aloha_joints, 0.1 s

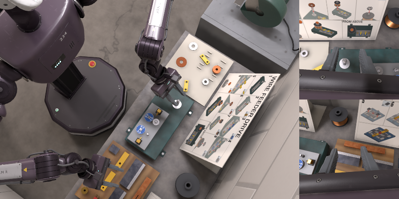R joints 60 78 -54 124 -56 -21 -71, 542 -251 218, 69 21 -70, 30 -95 0, 47. L joints 98 46 -97 118 -67 -35 -29, 560 130 195, 69 -6 -72, -9 -100 0, 42. Torso joints 725. Base. Camera 633 -167 1401, -13 18 -97, 82 57 0
[1.717, 0.806, -1.698, 2.062, -1.164, -0.618, -0.506, 0.38, 1.051, 1.354, -0.942, 2.169, -0.980, -0.359, -1.243, 0.43, 0.725, 0.000, 0.000, 0.000]

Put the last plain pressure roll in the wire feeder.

[1.737, 0.905, -1.731, 2.040, -1.138, -0.621, -0.530, 0.38, 1.051, 1.353, -0.943, 2.168, -0.981, -0.359, -1.243, 0.43, 0.725, 0.000, 0.000, 0.000]
